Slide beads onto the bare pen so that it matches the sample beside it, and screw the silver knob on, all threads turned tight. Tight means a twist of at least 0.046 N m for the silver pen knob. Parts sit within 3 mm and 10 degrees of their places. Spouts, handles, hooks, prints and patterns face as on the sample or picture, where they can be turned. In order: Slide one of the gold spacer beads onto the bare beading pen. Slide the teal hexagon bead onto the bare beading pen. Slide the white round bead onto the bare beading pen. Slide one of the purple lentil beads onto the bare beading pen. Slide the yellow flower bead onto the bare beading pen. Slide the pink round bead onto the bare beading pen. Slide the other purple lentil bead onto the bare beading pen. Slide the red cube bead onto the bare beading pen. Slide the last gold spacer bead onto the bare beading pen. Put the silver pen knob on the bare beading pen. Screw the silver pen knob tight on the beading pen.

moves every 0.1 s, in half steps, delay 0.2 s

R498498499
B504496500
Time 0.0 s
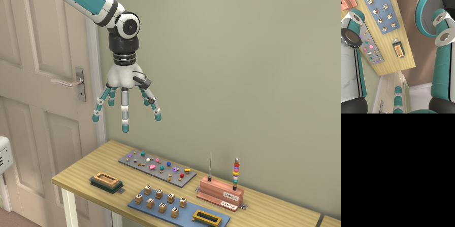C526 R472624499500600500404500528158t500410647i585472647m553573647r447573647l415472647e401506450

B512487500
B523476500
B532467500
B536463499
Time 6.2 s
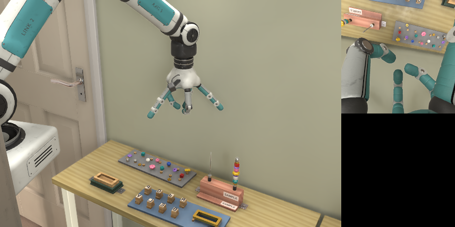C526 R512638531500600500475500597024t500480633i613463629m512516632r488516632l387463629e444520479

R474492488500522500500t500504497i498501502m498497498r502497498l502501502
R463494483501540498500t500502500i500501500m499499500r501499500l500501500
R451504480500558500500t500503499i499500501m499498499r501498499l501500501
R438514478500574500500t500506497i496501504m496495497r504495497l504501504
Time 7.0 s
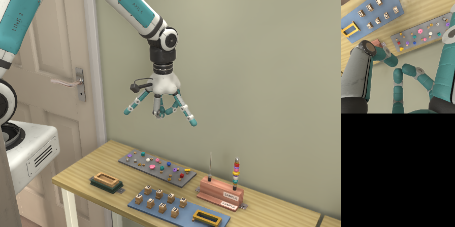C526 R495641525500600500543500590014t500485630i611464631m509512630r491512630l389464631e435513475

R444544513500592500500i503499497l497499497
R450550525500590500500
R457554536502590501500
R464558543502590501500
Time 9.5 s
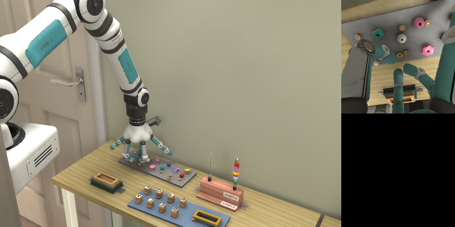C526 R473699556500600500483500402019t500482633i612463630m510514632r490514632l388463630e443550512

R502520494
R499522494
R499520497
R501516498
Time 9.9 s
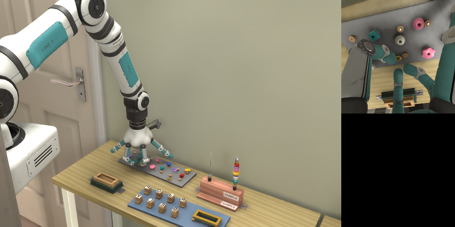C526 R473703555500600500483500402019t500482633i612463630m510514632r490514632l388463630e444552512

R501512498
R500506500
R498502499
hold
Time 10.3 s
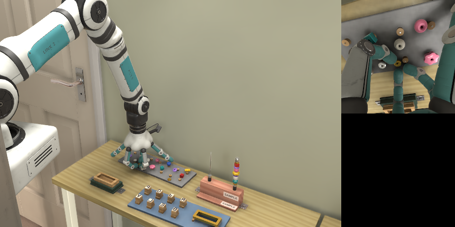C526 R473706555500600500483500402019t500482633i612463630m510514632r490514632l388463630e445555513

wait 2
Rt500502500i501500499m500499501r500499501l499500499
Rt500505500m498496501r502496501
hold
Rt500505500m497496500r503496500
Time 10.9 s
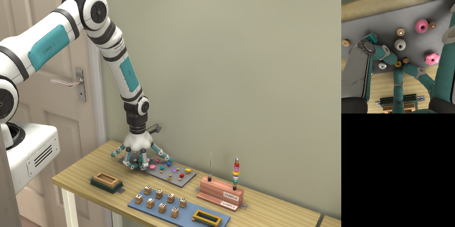C526 R473707555500600500483500402018t500484633i612464630m510514632r490514632l388463630e445555513

Rt500505500m497496500r503496500
Rt500505500m497496500r503496500
Rt500501499m499499499r501499499
Rt500502497i499500500m498498497r502498497l501500500
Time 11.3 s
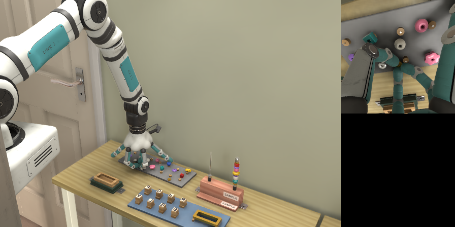C526 R473706555500600500483500402008t500489633i611464631m507510633r493510633l389464631e445555513

Ri497501502l503501502
Ri496501503l504501503
Ri498501502l502501502
hold
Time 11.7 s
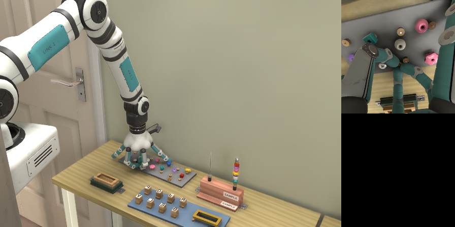C526 R473706556500600500483500402008t500489632i607465634m507510632r493510632l393465635e445555513

Rt500502499i499501501l499500499
R499496497
R501484498
R501468498l502501502
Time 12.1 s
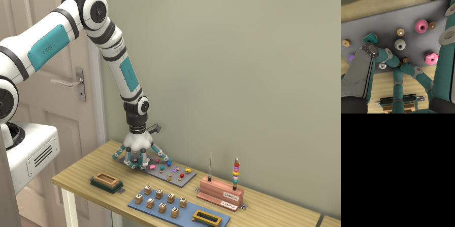C526 R473706556501600500483501402007t500489632i606466635m507510632r493510632l396466637e445555513

R508446496i498500501l504501503
R515428488500502500500
R537416476500506500500i498500501l500500499
R555412464499510502500i497501502l500500499
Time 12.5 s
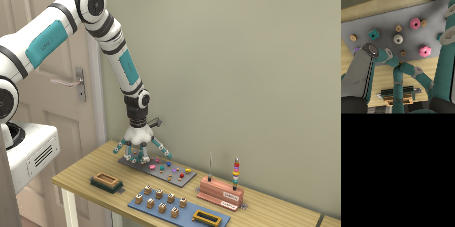C526 R475698555501600501482501402007t500489632i604466637m507510632r493510632l398467638e444550511

R574418453499512502500i496501503l501500500
R584428445499512502500l504501502
R591438442500512500500
R593444442498512499500
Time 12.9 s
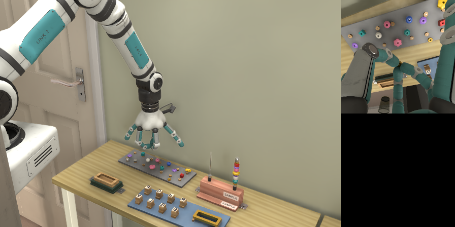C526 R487680547500600500475500403007t500489632i601467639m507510632r493510632l399467638e446538501

R597452439497512501500i501500499m499499499r501499499
R598460438497514501500
R599466436500514500500
R596472438500512500500i499501501m499498499
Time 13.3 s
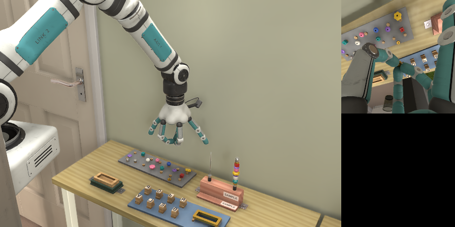C526 R508669534499600500466500406007t500489632i599467640m507510632r493510632l402468640e452533490

R584482445498510499500
R568490454498508499500
R548500467
R530506479t500503498i500500499r501498499
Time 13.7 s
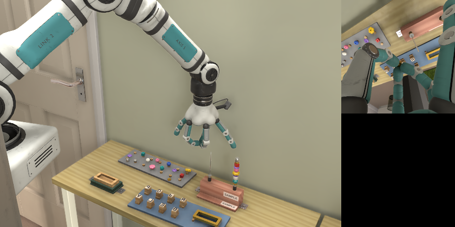C526 R528664522499600500458499409007t500489632i599468640m507510632r493510632l402468640e460536482

R513504492
hold
R496498499i499500500r502498498
R497498498
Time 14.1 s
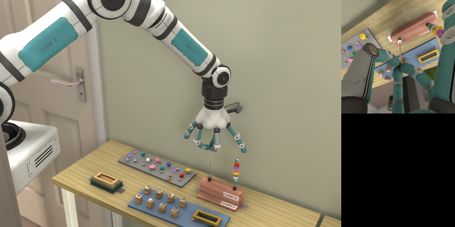C526 R534665518499600499457499410007t500489632i598468640m508510633r493510632l402468640e464539480

R498498496501502498500
R498504492
R498510489501502498500
R497512491
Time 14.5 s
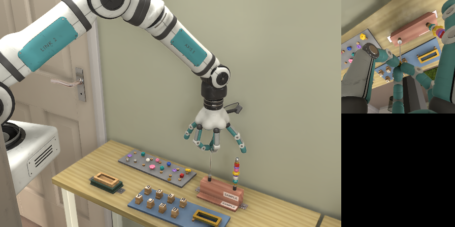C526 R534665518500600500456500410007t500490632i597468640m508510633r493510632l402468640e464539480

R496508495
R497508498
R498510499
R498514499
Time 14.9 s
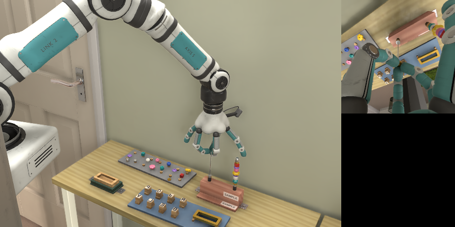C526 R534668517500600500456500410007t500490632i597468640m508510633r493510632l402468640e465539480

R498522499
R498534499
R498542499
R498548499t500502499m498499499
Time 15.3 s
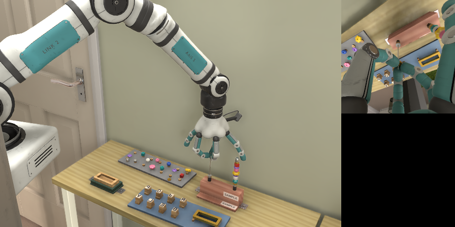C526 R534673517500600500456500410007t500490632i597468640m508510633r493510632l402468640e466542480

R498550499
R498546499
R498536499
R498522499
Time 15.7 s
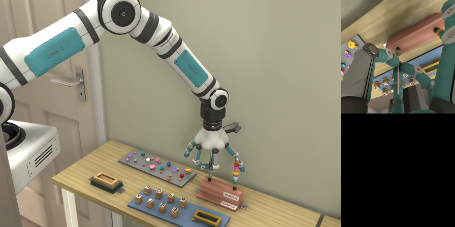C526 R534684517500600500456500410007t500490633i597468640m507510633r493510632l402468640e469548482

R497514498
hold
hold
R498498499
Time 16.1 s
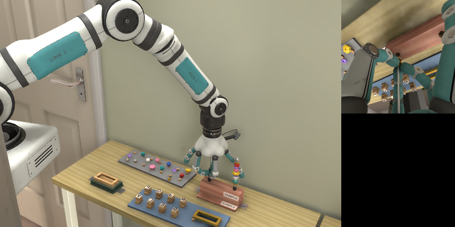C526 R534689517500600500456500410007t500490633i597468640m507510633r493510632l402468640e471553483

Rt500501499m499499499r501499499
R498500499t500499500m500501500r500501500
hold
R497494498m501501500r499501500
R497476498t500496500i506498496m502503500r498503500l494498496
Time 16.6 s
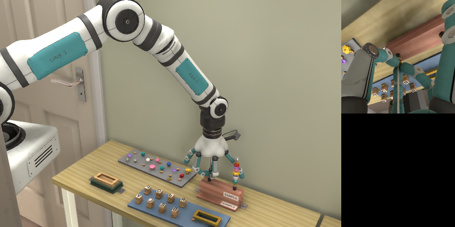C526 R534689517500600500456500410008t500489632i597468640m507510633r493510632l402468640e471553483

R498458499t500495500i511496493m502503500r498503500l491497494
R498434499t500495500i512496492l491497494
R496414499i509497493l492498494
R494398501i505498495l493498495
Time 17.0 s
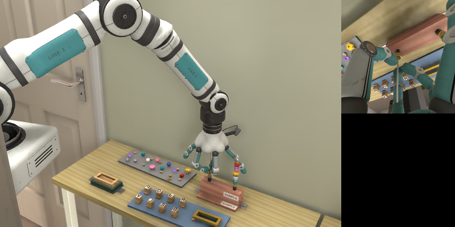C526 R534683517500600500456500410015t500485633i605466636m509513633r491512632l396466636e470550483

R491396503l494498495
R477418513
R467446521i502500499
R475474517
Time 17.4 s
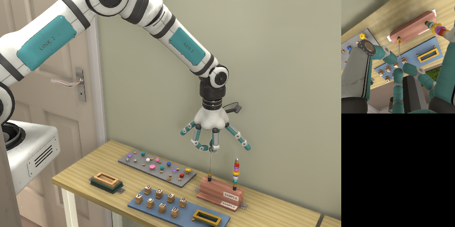C526 R533662517501600500456501410017t500483633i611464630m510513633r490513633l388464630e463537479

hold
hold
hold
Rt500497502m502503502r498503502
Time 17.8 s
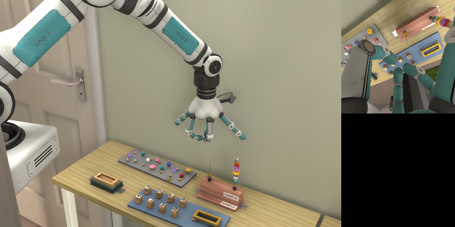C526 R529658520500600500456500410017t500483633i613464629m510513633r490513633l387463629e459533480

Rt500482512m510514511r490514511
Rt500455518m527537518r473537518
Rt500439513m537551513r462551513
Rt500446503m531543504r469543504
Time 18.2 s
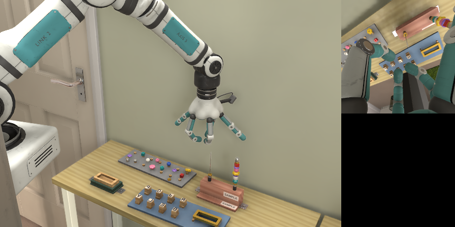C526 R529658520500600500456500410035t500474640i613464629m515520639r486520639l387463629e459533480

Rt500466496m521529496r480528496
Rr490514496
Rt500495498r495507498
hold
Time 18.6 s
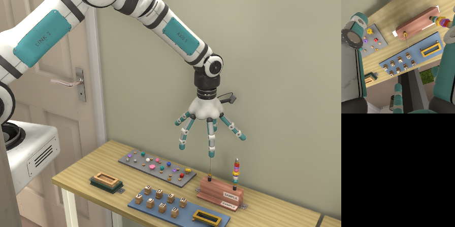C526 R529658520500600500456500410155t500412648i613464629m550569648r451568648l387463629e459533480

R494494498500496500500t500506500m499498500r503496500
R485490497500490500500t500510500m496495500r505493500
R476490496500478500500t500512500m494492500r506491500
R469494496500464500500t500510499m494492499r506492499
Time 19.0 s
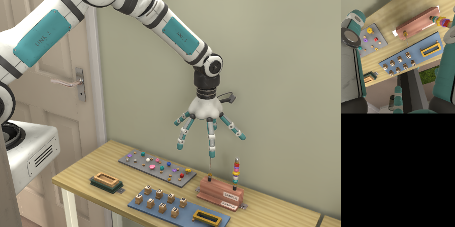C526 R529657520500600500458500409158t500413647i613464629m552571647r449570647l387463629e459532480

R461500498500450500500t500507499m494492499r506491499
R453504498500438500500t500505500m494492500r506491500
R445510500500428500500t500505500m494492500r507491500
R441516506500420500500t500506500m494491500r507491500
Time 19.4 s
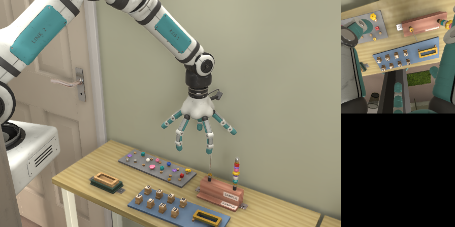C526 R521657520500600500487500401132t500426646i613464629m544561647r457559646l387463629e455529479

R440522515500418500500t500507500m493491500r507491500
R441526521500416500500t500507500m493491500r507491500
R445530529500418500500t500508500m493491500r507490500
R454534534500424500500t500508500m493490500r507490500
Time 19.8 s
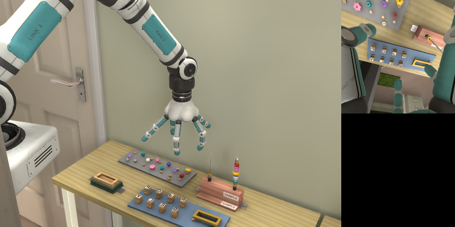C526 R509661522500600500545500411111t500433647i613464629m537551647r464549646l387463629e451526481

R462538540500426500500t500508500m493490500r507490500
R467540543500424500500t500508500m493490500r507490500
R472542546500420500500t500509500m493490500r507490500
R478544545500416500500t500510500m493490500r507490500
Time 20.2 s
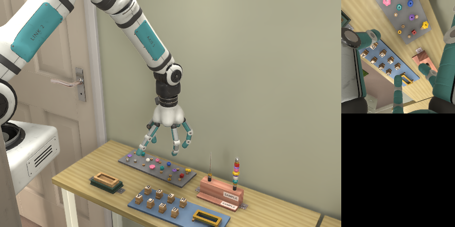C526 R500669530501600500587499451087t500442647i613464629m529540647r472538647l387463629e449528487

R481546543500416500500t500511500m493490500r507490500
R485548541500420500500t500511500m493490500r507490500
R490548534502426501500t500511500m493490500r507490500
R492546526502434501500t500511500m493490500r507490500
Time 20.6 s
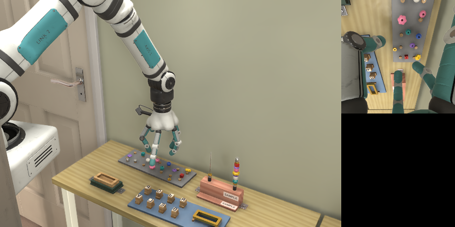C526 R495680541501600499599499511060t500454647i613464629m521529647r480527647l387463629e450536495

R493542517500446500500t500511500m496495500r504495500
R495538511500456500500t500512500m496495499r503496499
R496534507500470500500t500512500m497496499
R498528503t500507500m499498499
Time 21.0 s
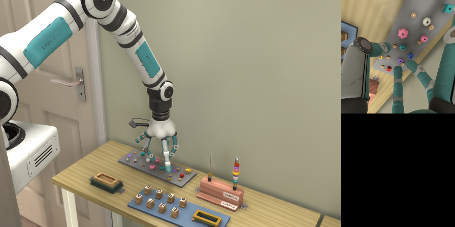C526 R494690546500600499584500554036t500468647i613464629m514519647r487517647l387463629e452544501

R499518502t500507496i499500501m494492496r505493496l502501502
R499508497t500501500i500499500m499499500r501500500l499500500
R499500497t500502500m500501500r500501500
Rt500509496i498500501m497495497r504495497l502501502
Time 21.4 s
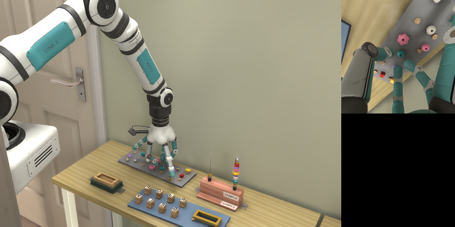C526 R494695547500600499579500562021t500479645i613464629m510514645r490514645l388464630e453549504

Rt500521488i496502504m490486490r510486490l505502504
Rt500500501i501500499m501501501r499501501l499500499
R500498500t500498502i502500498m501501501r499501501l498499498
R502504504t500488508i504499496m505509506r495509506l495498495
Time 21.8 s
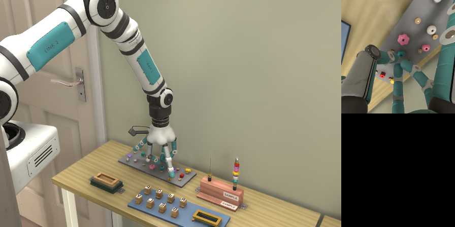C526 R494695547500600499579500562002t500492639i609465633m507507641r494507641l392465633e453550504

R503510509i504499496m503505503
R503518507503500499500i504499496l496499496
R501522503
R500520500
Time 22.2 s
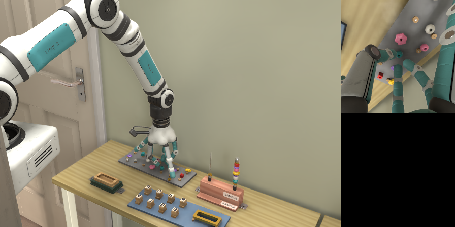C526 R494697548500600499579500562019t500482646i609465633m511514646r490514646l390464632e454551504

R500516500
R499512497
R499506497
hold
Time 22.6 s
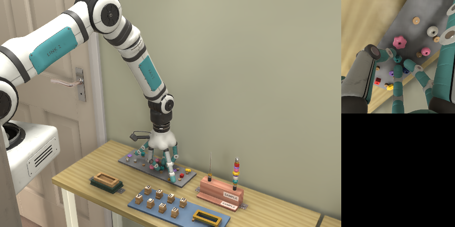C526 R494702549500600501579499562022t500480647i609465633m511515646r489515647l390465632e455555506

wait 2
Rt500504500m498498500r502497500l497499497
Rt500506500m497496500r503496500
Rr503496500
Rt500506500m497496500r504495500
